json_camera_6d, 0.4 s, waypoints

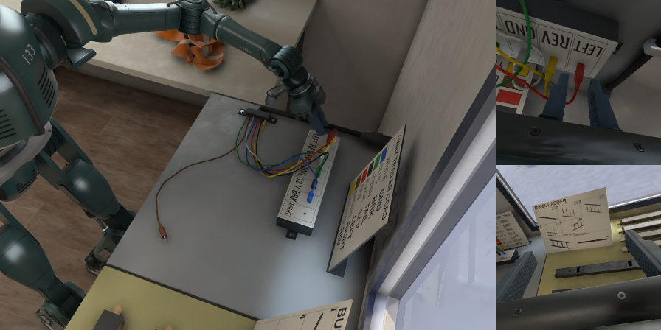R -445 196 444, 91 37 18, -22 80 -56, 110. L 194 -101 1171, 49 69 53, 30 -70 64, 25. Base. Camera 919, 4 -64 -77
{"right": {"position": [-0.445, 0.196, 0.444], "rotation": [0.353, -0.468, -0.810, -0.219, 0.801, -0.558], "gripper": 0.110}, "left": {"position": [0.194, -0.101, 1.171], "rotation": [-0.818, 0.151, 0.556, 0.305, -0.705, 0.641], "gripper": 0.025}, "base": [0.000, 0.000, 0.000]}

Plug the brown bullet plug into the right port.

{"right": {"position": [-0.445, 0.196, 0.444], "rotation": [0.353, -0.468, -0.810, -0.219, 0.801, -0.558], "gripper": 0.110}, "left": {"position": [0.152, -0.121, 1.136], "rotation": [-0.940, 0.295, 0.169, -0.030, -0.569, 0.822], "gripper": 0.025}, "base": [0.000, 0.000, 0.000]}
